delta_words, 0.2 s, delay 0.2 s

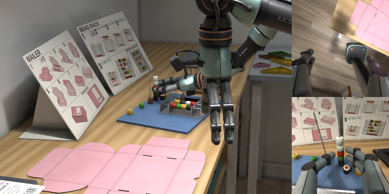R 35 540 1710, -91 24 33, 34 0 94, 24, tips 0 -21 145, 12 20 147, -12 20 147. L 120 338 856, 0 100 0, -8 0 100, 126, tips 0 75 145, 12 -74 147, -12 -74 147. Base. Camera 599, -1 32 95, 100 2 0

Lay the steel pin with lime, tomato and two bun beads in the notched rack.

R left 5 down 4 away 2 tipaway 0 close 14t500508500i500493500m500491500 L right 1 B500500500
